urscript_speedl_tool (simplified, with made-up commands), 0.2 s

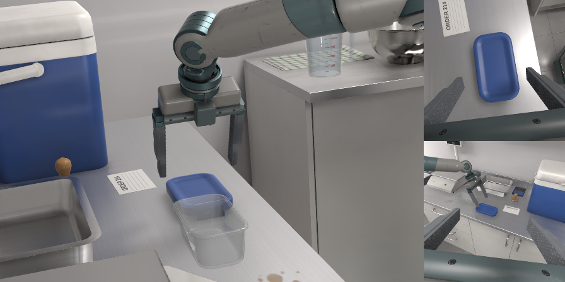R 299 32 1580, -71 44 -56, -58 10 81, 128. L -59 399 1184, -11 90 42, 97 0 26, 118. Camera 1390, -2 29 96, 100 8 0

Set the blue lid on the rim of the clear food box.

right: speedl(in_tool([0.000, 0.000, 0.000, 0.00, 0.00, 0.00]), a=5)
right: rq_move(0)
left: speedl(in_tool([0.004, 0.006, 0.045, 0.00, 0.00, 0.00]), a=5)
left: rq_move(20)
